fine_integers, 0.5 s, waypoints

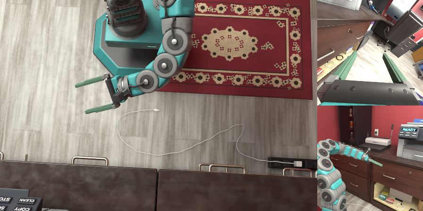R 478 -87 779, 22 -92 -31, -84 -34 41, 80. Camera 663 168 1780, -17 -1 -99, -6 100 0
47773,-8687,77938,18028,-8557,9120,8000

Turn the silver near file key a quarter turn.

50601,-12771,77461,20433,-7876,9537,8000
